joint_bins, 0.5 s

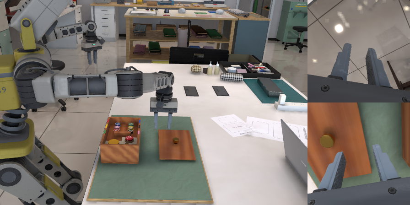R joints 95 25 -108 75 -81 76 -23, 527 -134 101, -1 0 -100, -94 33 1, 44. L joints 114 92 -104 92 90 -100 -66, 343 541 204, 0 0 -100, -91 -42 0, 25. Torso joints 358. Base. Camera 110 -1136 693, 32 85 -41, 94 -34 3

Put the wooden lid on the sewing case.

111 114 131 65 132 128 82 102 128 128 128 128 128 128 128 58 128 128 128 128
